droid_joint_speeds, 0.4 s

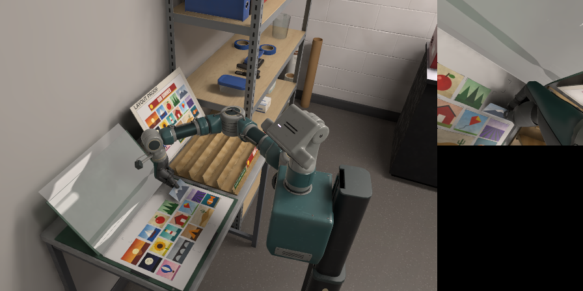R joints 85 46 -90 81 93 -100 53, 500 -216 35, -77 13 -63, 58 -28 -77, 0, tips 15 41 125, 17 52 126, 7 44 67, -10 41 60, -22 40 54. Torso joints 653. Base. Camera 117 784 1084, 16 -77 -62, -97 -23 3

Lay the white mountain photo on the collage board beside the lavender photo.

[0.00, -0.01, 0.00, -0.02, 0.00, 0.00, -0.01, 1.00, 0.003, 0.001, -0.002, 0.000, 0.000, 0.000, 0.000, 0.000, 0.000, 0.000, 0.000, 0.000, 0.000, 0.000, 0.000, 0.000, 0.000, 0.000, 0.000]
